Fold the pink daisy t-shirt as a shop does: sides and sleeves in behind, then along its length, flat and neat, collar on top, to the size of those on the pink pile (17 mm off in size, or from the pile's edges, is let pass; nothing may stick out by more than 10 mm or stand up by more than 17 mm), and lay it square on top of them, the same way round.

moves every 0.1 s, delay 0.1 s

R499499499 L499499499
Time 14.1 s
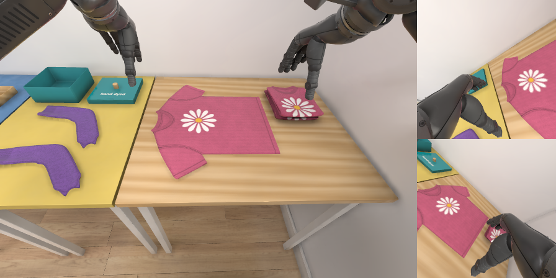C547 R551549344500600500482500598096t515488623i521606624m504606625r487607622l472604602e614542288 L458549352500600500519500402096t515512623i521394624m504394625r487393622l472396602e406534282

B505502495
B516506481
B531511465
B540515455
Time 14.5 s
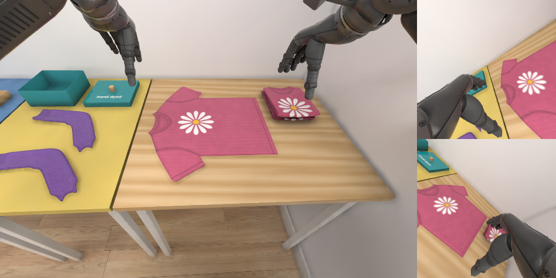C547 R550549345500600500482500598096t515488623i521606624m504606625r487607622l472604602e613543291 L457549352500600500519500402096t515512623i521394624m504394625r487393622l472396602e405534281

B542515455
B533512464
B518506480
R504495492
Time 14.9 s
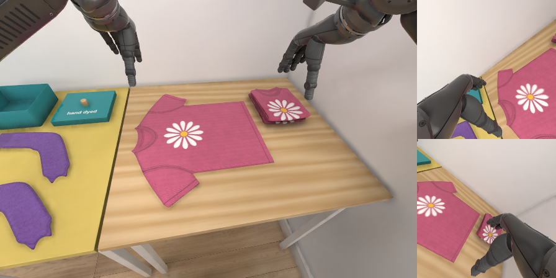C548 R551550344500600499482501598096t515488623i521606624m504606625r487607622l472604602e615542286 L458550351500600499519498402096t515512623i521394624m504394625r487393622l472396602e407534278

hold
hold
hold
hold
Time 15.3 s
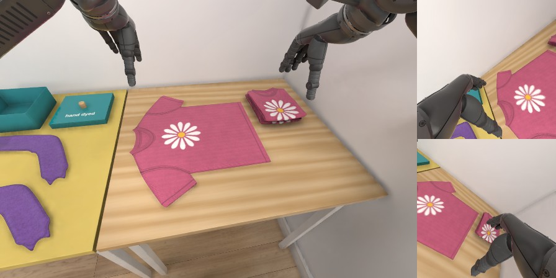C547 R551549344500600500482500598096t515488623i521606624m504606625r487607622l472604602e614542289 L457549352500600500519500402096t515512623i521394624m504394625r487393622l472396602e405534283

hold
hold
hold
hold
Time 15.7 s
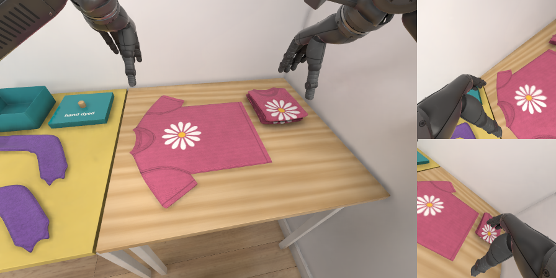C547 R551549344500600500482500598096t515488623i521606624m504606625r487607622l472604602e614542288 L458549352500600499519499402096t515512623i521394624m504394625r487393622l472396602e406534282

hold
hold
B500506500
B501520501
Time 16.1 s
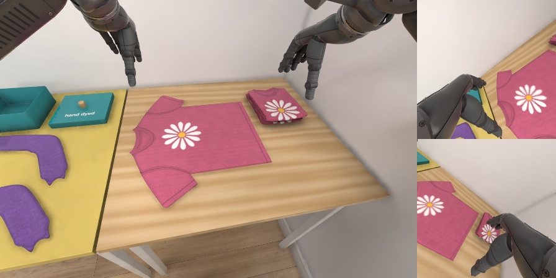C547 R551549344500600500482500598096t515488623i521606624m504606625r487607622l472604602e614542288 L457549352500600499519499402096t515512623i521394624m504394625r487393622l472396602e406534282

B502536502
B502546503
B502546503
B501535502
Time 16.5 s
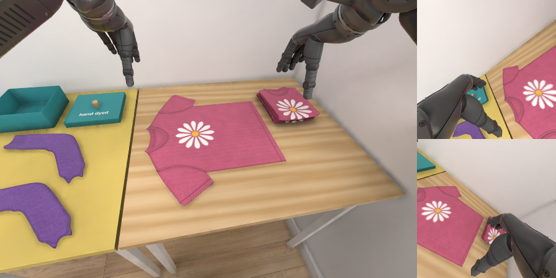C547 R549549344500600500482500598096t515488623i521606624m504606625r487607622l472604602e616542289 L456549352500600499519499402096t515512623i521394624m504394625r487393622l472396602e408534282

B501516501
hold
hold
hold
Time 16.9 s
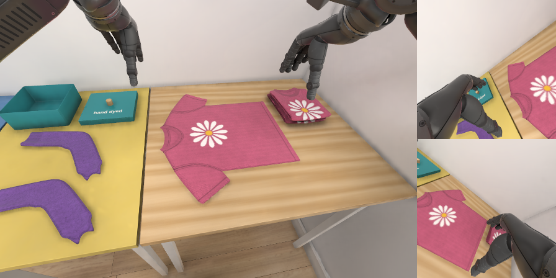C547 R552549344500600500482500598096t515488623i521606624m504606625r487607622l472604602e615543288 L459549352500600499518499402096t515512623i521394624m504394625r487393622l472396602e407534282

hold
hold
L497499498
hold
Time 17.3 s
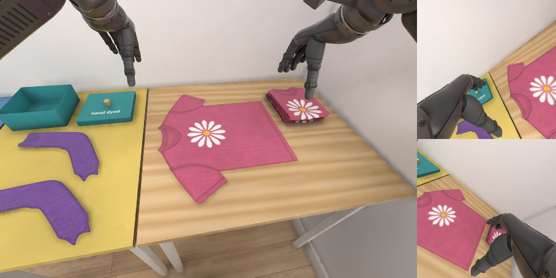C547 R550549344500600500482500598096t515488623i521606624m504606625r487607622l472604602e615542289 L457549352500600500519499402096t515512623i521394624m504394625r487393622l472396602e406534282

hold
hold
hold
R500504500t500502501i500498501m500498500r500498500l500499501 L500505497t500498501i500502501m500502500r500502500l500501501
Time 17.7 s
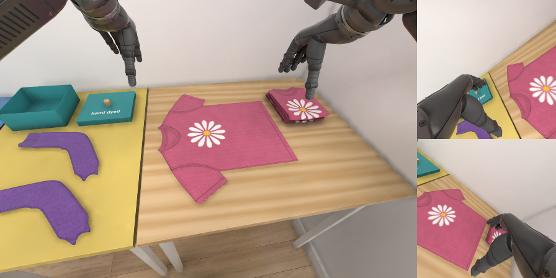C547 R551549344500600500482500598096t515488623i521606624m504606625r487607622l472604602e614542288 L458549352500600499519499402096t515512623i521394624m504394625r487393622l472396602e406534282

R503511501t500507501i500493501m500492500r500492500l500495503 L502511496t500493501i500507501m500508500r500508500l500505503
R505517502t500511501i500489501m500488500r500488500l500492504 L505517494t500489501i500511501m500512500r500512500l500508504
R506519503t500512500i500487500m500488500r500488500l500492504 L506519494t500488500i500513500m500512500r500512500l500508504
R507521503t500512500i500489500m500488500r500488500l501492504 L507522493t500488500i500511500m500512500r500512500l501508504
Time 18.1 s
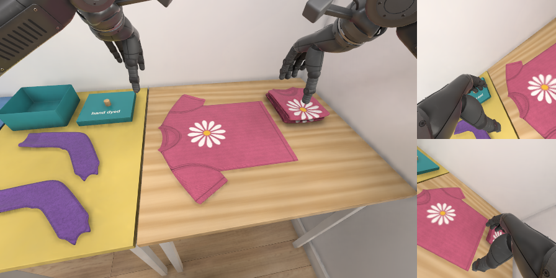C547 R552554345500600500482500598084t515497624i521596626m504596625r488597622l472598606e616544287 L459554350500600500519500402084t515503624i521404626m504404625r488403622l472402606e405536282

R508524504t500512500i500489500m500488500r500488500l501492503 L506524492t500488500i500511500m500512500r500512500l501508503
R508526504t500514500i500488500m500488500r500488500l500491502 L507526492t500486500i500512500m500512500r500512500l501511502
R508527505t500512500i500489500m500488500r500489500l500488501 L508528491t500488500i500511500m500512500r500512500l500512500
R509529505i500497500m500498500r500495500l500492500 L509530491i500503500m500502500r500505500l499507499
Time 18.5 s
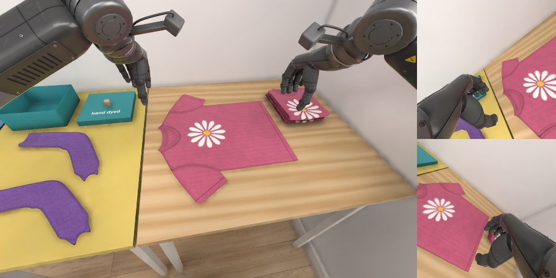C547 R555564347500600500482500598053t515513624i521580625m504581625r488581622l472586609e619548284 L462564348500600500519500402053t515487624i521419625m504419625r488418622l473415610e404542282

R510531505t500499500i500499500m500499500l500500499 L509531491t500501500i500501500m500501500l499498499e498515500
R510531505t500501500i500498500m500497500r500498500l500498500 L509531491t500499500i500502500m500503500r500502500l500501500e498514500
R510531505t501511498i500492499m500495499l500496500 L509531490t500489498i500508499m500505499l500503500
R510530506t500501500i500498500m500498500l500497500 L509532490t500499500i500502500m500502500l500503500
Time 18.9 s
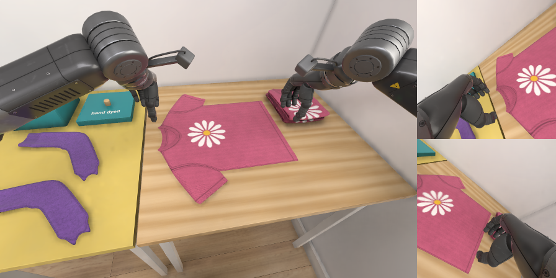C547 R559576349500600500482500598045t515517624i521577626m504577625r488577622l472581609e622552279 L466576345500600500519500402045t515483624i521423625m504423625r488423622l473419609e403547282

R510531506t500506500i500496500m500498500l500498500 L509531491t500493499i500504499m500503499l500502500
R509530505t499496501i500502500m500500501 L510530491t500504501i500498500m500500501
R509529505 L509529491
R509527505 L508528492501501500500
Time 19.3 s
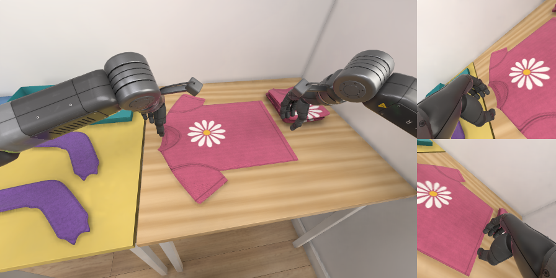C547 R563588352500600500482500598038t515521624i521573625m504575626r488576622l472578609e625555275 L470588342500600500519500402037t515479624i521427625m504425625r488424622l473422609e404554282

R508526504 L507526492
R507523503 L507523493e503511500
R506520503 L506521493e503509500
R506517503 L505518494
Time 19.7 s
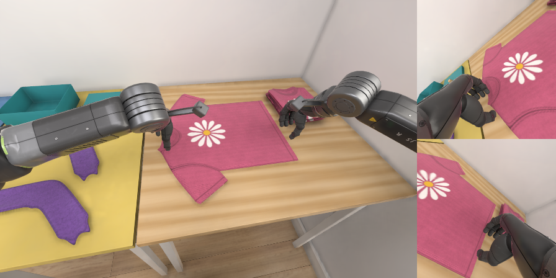C547 R567599354500600500482500598041t515519624i521575625m504575626r488576622l472578609e626558273 L473598339500600500518500402041t515481624i521425625m504425626r488424622l473422609e405560282

R505515502 L504516495
R502508501 L502509497
R500503500
hold
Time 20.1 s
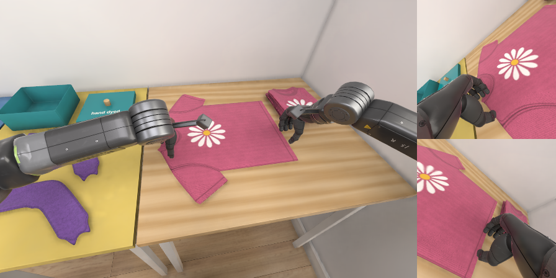C547 R568604355500600500482500598041t515519624i521575625m504575626r488576622l472578609e626559272 L474604338500600500518500402041t515481624i521425625m504425626r488424622l473422609e405563282

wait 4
R499497498 L499497498
R499496498
hold
R499498499 L499499499
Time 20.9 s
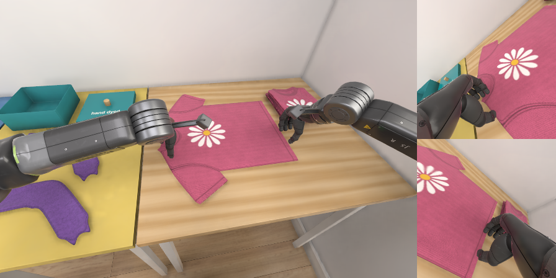C547 R568604355500600500482500598041t515519624i521575625m504575626r488576622l472578609e626559272 L474604338500600500518500402041t515481624i521425625m504425626r488424622l473422609e405563282

hold
hold
R499502499 L499502499
R499505499501500500500 L499506499
R499509499 L500510499
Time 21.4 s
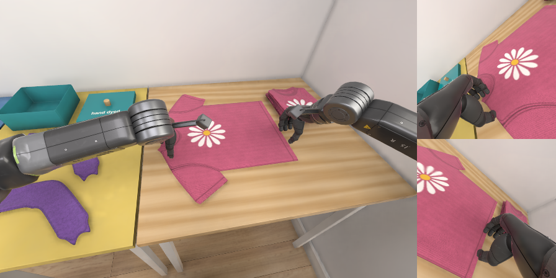C547 R568604355500600500482500598041t515519624i521575625m504575626r488576622l472578609e626559272 L474604338500600500518500402041t515481624i521425625m504425626r488424622l473422609e405563282

R500511499 L500511500
R500512499501500500500 L500511500501500500500
R500512499 L499512499
R500510499 L499511499
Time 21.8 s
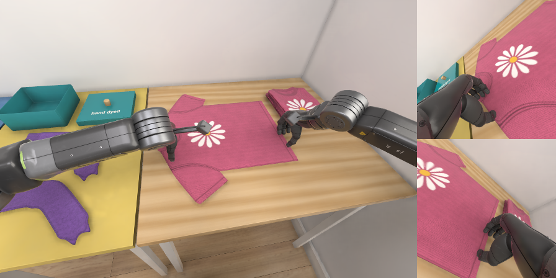C547 R568609355500600501482499598041t515519624i521575625m504575626r488576622l472578609e626560272 L474609338500600501518501402041t515481624i521425625m504425626r488424622l473422609e405566282

R499508499 L499508499
R499504500 L500504499
R499501500501500500500 L500501499
hold
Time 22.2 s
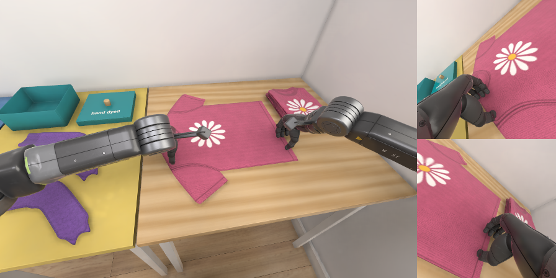C547 R568612355500600501482499598041t515519624i521575625m504575626r488576622l472578609e626561272 L474612338500600501518501402041t515481624i521425625m504425626r488424622l473422609e405568281

hold
hold
L499500499
R500500499 L499501499
R500501499 L499502499
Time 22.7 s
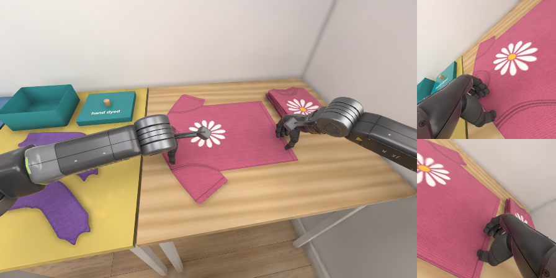C547 R568612355500600502482498598041t515519624i521575625m504575626r488576622l472578609e626561272 L474612338500600501518501402041t515481624i521425625m504425626r488424622l473422609e405568281

R500503499 L500502499
R499503499 L500503499
R499503499 L500503499
R499503499m500500499 L499504499m500500499
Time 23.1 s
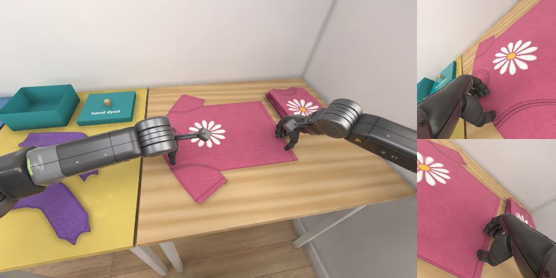C547 R568613355499600502482498598041t515519624i521575625m504575626r488576622l472578609e626561272 L474613338500600501518501402041t515481624i521425625m504425626r488424622l473422609e406569281

hold
L499503499500500500500
R500503499t501500500
Lt500501500
Rt501500500
Li500499501m500500501
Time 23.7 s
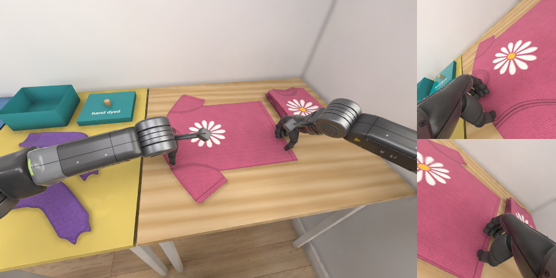C547 R568613356499600502482498598042t515518624i521575625m504575625r488576622l472578609e626561272 L474614339500600501518501402041t515481624i521425625m504425625r488424622l473422609e406569282

hold
R499502498 L499502499
hold
Rm500500501 Lm500499500
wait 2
Rt501504500i500499500m500499500r500495500l500496500 Lt500497500i500503500m500501500r500504500l500504500
Rt501515498i500493499m500496499r500494500l500494500 Lt501489499i500507499m500503500r500507500l500507500
Rt502525494i500487498m500493498 Lt501481497i500511498m500505499
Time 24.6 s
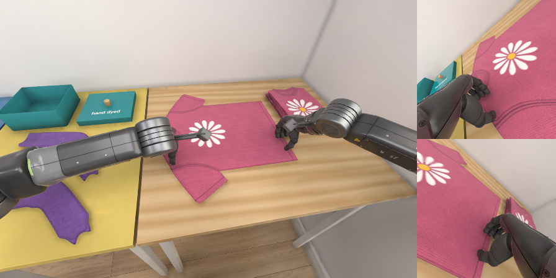C547 R568613356500600502482498598040t515520624i521574625m504575625r488573622l472575609e626561272 L474613339500600502518502402040t515481624i521427626m504425625r488427622l472425609e406569282

R500502499t502524493i500487497m500492498r500496500l500496500 Lt502481496i500511498m500506499r500505500l500505500
Rt502515495i500491498m500493499r500495500l500495500 Lt501486496i500509498m500506499r500505500l500505500
R500501498t500501501i500497500r500494500l500495500 L499502498t500497499i500505499m500504500r500505500l500505500
Rt499494503i500500501m500499501l500495500 Lt499504501i500502500r500505500l500505500
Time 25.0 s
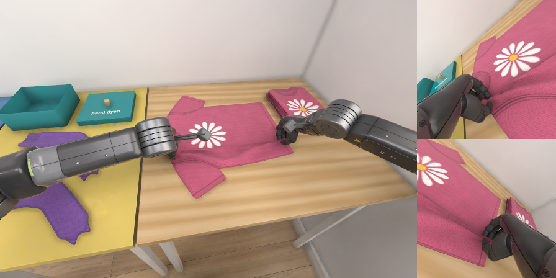C547 R568614355500600502482498598006t517543618i521562623m504566623r488567622l472569609e626561272 L474614338500600502518502402010t517461620i521438624m504433624r488434622l472432609e405569281

R499502498t499492503i500501501m500499501r500496500l500496500 L499502498t499507503i500500501
Rt499493503i500501501m500499501r500497500l500497500 L499503498t499507503i500499501m500500501r500502500l500503500
Rt499494502i500502501m500500501 Lr500502500
R500503499t500495502l500498500 Lt500504501m500501501r500502500l500502500
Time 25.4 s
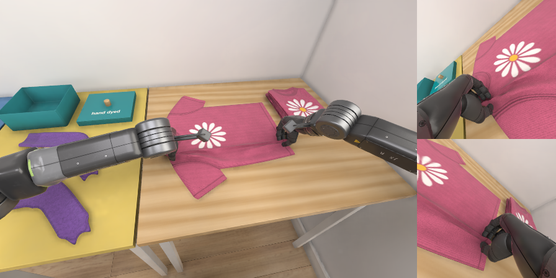C547 R568614356500600503482497598013t516536622i521563624m504565624r488562622l472564609e626561272 L474614339500600502518502402015t516466623i521438624m504434624r488438622l472437609e405569282

Rm500500501r500498500 Lr500502500
Rt500495502i500502501r500499500 Lt500504501i500499501r500501500
Rt499493502i500504501m500502501r500503500l500504500 Lt500506501i500496501m500498500r500496500l500496500
R500503498t499491502i500505501m500504501r500508500l500508500 Lt499507502i500494501m500496501r500492500l500492500
Rt499490502i500505501m500505501r500508500l500508500 L500503498t499507502i500493501r500491500l500491500
R499503498t499489502i500505501m500505501 Lt499508502i500493501m500496501
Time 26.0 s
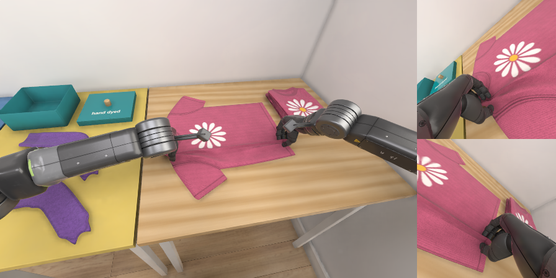C547 R568614356499600503482497598016t516534623i521565625m504565625r488564622l472566609e626561272 L474614339500600502518502402018t515469623i521437625m504434625r488436622l472434609e406569282

R499503499t500489502 L499503498t500508501i500494501
Rt500489501i500503500m500503500 Lt500508501
R500503498t500490501 Lt500508500
Rt500493501i500499500m500499501r500498500l500498500 Lt500499500i500501500m499500500r500505500l500505500
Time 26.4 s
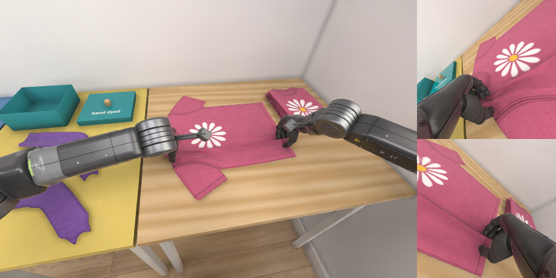C547 R568613356499600502482498598026t515528624i521569626m504569625r488569622l472571609e626561272 L474613339500600502518502402027t515473624i521431626m504431625r488430622l472428609e406569282

R500502498t501504499i500496499m500499500r500495500l500495500 Lt501491499i500505499m500502500r500506500l500506500
Rt502518496i500490498m500495499 L499503498t502482496i500510498m500505499
Rt503529490i500485496m500493497 Lt503474492i500513496m500507498
Rt503529488i499485495m500492497 L499502499t503475490i500513496m500507498r500502500l500502500
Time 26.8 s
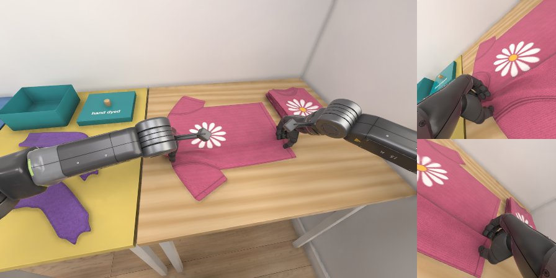C547 R568614356499600502482498598021t516531623i521565624m504568625r488565622l472567609e626561272 L474614339500600502518502402017t516467623i521435625m504433625r488436622l472434609e406569282

R499501498t502518492m500494498r500497500l501497500 Lt501487495i500508498r500503500l500503500
R499501498t501510496i500491497m500496500 L499502498t500495498i500505499r500503500
Rt501506498i500493498m500498500r500497500l500497500 Lt499500500i500504499m500501500r500503500l500503500
R500502499t500501500i500495499m500498500r500497500l500497500 Lt499503502i500502500m500500501r500503500
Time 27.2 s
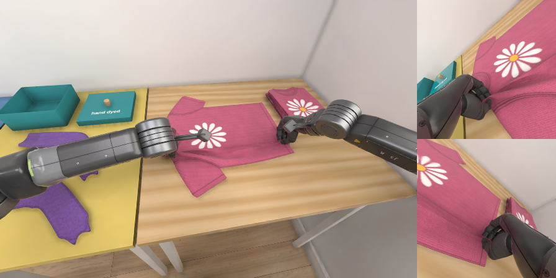C547 R568614355499600502482498598001t517546619i520561624m504562623r488562622l473564609e626561272 L474614338500600502518502402001t517455620i521440624m504438623r488439622l472437609e406569281

Rt499497502i500497500m500499501 L499503498t499505502i500501500r500502500
R500503499t499495503i500498500m500500501 Lt499506502i500499501m500499501l501501500
Rt499494503i500500501r500499500l500499500 Lt499505502r500501500l501502500
Rr500499500l500499500 L499504498m500499501l500501500
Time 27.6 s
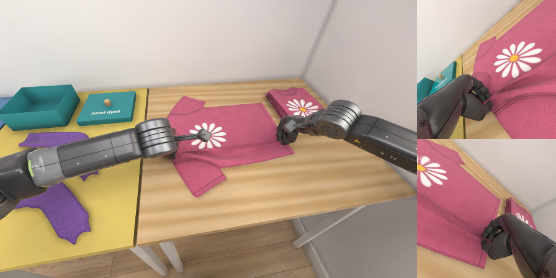C547 R568614356499600503482497598004t516542621i521559624m504561624r488559622l473561609e626561272 L474614339500600502518502402006t516461622i521440624m504438624r488441622l472439609e406569281

Rt499496502m500501501r500498500l500498500 Lt499504501i500498501r500498500l500498500
R500503498t500501500i500498500m500499501 Lt500504501i500497501m500498501r500499500l500499500
Rt500507498i500495499m500498500 L499503498t500496499i500501500m500500501r500501500l500501500
Rm500497500r500499500l500499500 Lt501489497i500504499m500502500r500501500
Rt500504499i500497499m500498500r500499500l500499500 Lt501486495i500506498m500503499
R499502498t501509496i500493498m500497499r500498500l500498500 Lt502480491i499511496m500505498r500501500
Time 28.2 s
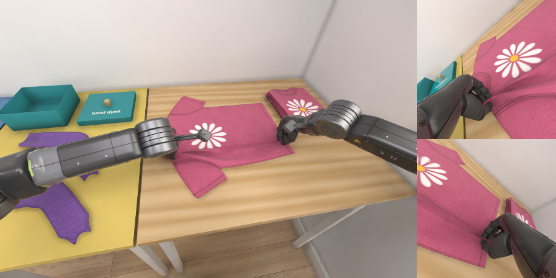C547 R568614356499600503482497598002t516542622i521558624m504560624r488557622l472559609e626561272 L474614339500600502518502402004t516459622i521441624m504439624r488442622l472440609e406569282

Rt501512495i500492497m500496499 Lt502480491i499512496m500506498l500501500
Rt502521490i499487495m500494498 Lt503478489i499514495m500506498
Rt503525487i499485494m500493497 L499503498t503477487i499515494m501507497r500501500
Rt503526486i499484493m500493497 Lt503476487i499516494r500502500l500501500
Rr500499500
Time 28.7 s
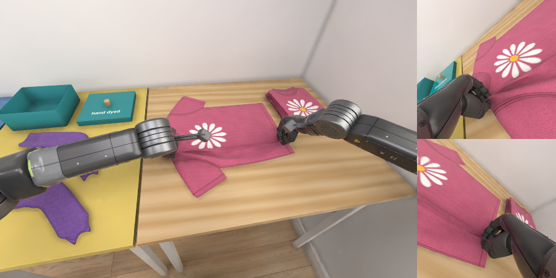C547 R568614356499600503482497598001t516543622i521558624m504559624r488555622l472557609e626561272 L474614339500600502518502402000t516455621i521441624m504440624r488443622l472441609e405569281

Ri499483493m501492497l500499500 Li500517494m500507498l500501500
R500503499t503526486 Lt504476487
Lm500508497l500501500
Lt503475486i499517493r500501500
